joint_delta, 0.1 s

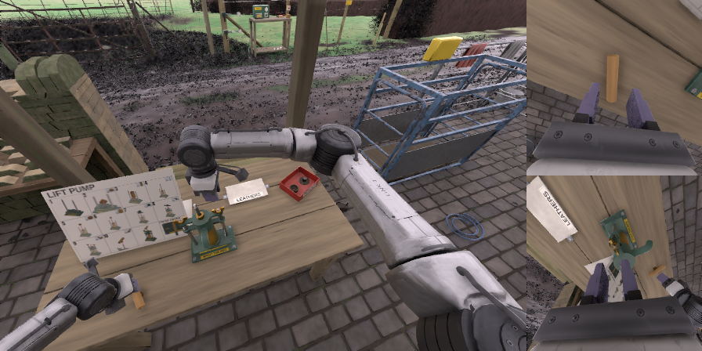R joints 89 34 -84 92 89 -96 7, 565 -158 1085, 0 -1 -100, -78 63 0, 22. L joints 87 32 -120 89 73 -50 -120, 590 187 861, 26 -3 -97, -12 -99 0, 43. Torso joints 371. Base. Camera 219 -53 1520, 50 -45 -74, -66 -75 0

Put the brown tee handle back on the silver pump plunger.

R503500502499503497500500 L474459531385664415404500 T495 B500500500
